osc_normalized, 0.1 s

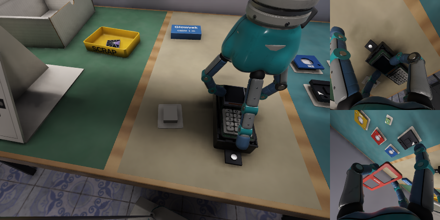R 478 -180 164, 64 14 -76, -24 97 -1, 41, tips 0 -27 122, 80 0 120, 0 28 123, -87 0 113. L 365 -2 35, 1 -1 -100, 24 -97 1, 31, tips 0 22 111, 95 0 110, 0 -22 111, -93 0 111. Base. Head 24 52. Camera 146 31 236, 56 25 -79, 41 -91 0

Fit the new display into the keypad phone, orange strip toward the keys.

[0.000, 0.000, 0.000, 0.000, 0.000, 0.000, 0.58, 0.000, 0.000, 0.000, 0.000, 0.000, 0.000, 0.000, 0.000, 0.000, 0.000, 0.000, 0.000, 0.002, 0.002, -0.005, 0.000, 0.000, 0.000, 0.75, 0.000, 0.000, 0.000, 0.000, 0.000, 0.000, 0.000, 0.000, 0.000, 0.000, 0.000, 0.000, 0.000, 0.000, 0.000, 0.000, 0.000]
